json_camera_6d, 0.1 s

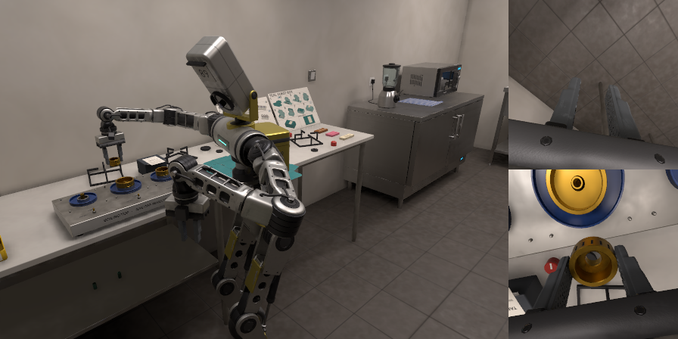R -626 -42 1563, 3 93 38, -75 26 -60, 49. L -179 190 984, 3 93 37, 97 7 -24, 30. Base. Camera 702, -3 -93 -37
{"right": {"position": [-0.626, -0.042, 1.563], "rotation": [0.657, 0.267, -0.705, -0.753, 0.265, -0.602], "gripper": 0.049}, "left": {"position": [-0.179, 0.190, 0.984], "rotation": [0.248, -0.369, 0.896, 0.969, 0.070, -0.239], "gripper": 0.030}, "base": [0.000, 0.000, 0.000]}

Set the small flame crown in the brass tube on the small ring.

{"right": {"position": [-0.626, -0.043, 1.563], "rotation": [0.657, 0.267, -0.705, -0.754, 0.263, -0.602], "gripper": 0.039}, "left": {"position": [-0.179, 0.190, 0.984], "rotation": [0.248, -0.369, 0.896, 0.968, 0.069, -0.240], "gripper": 0.030}, "base": [0.000, 0.000, 0.108]}
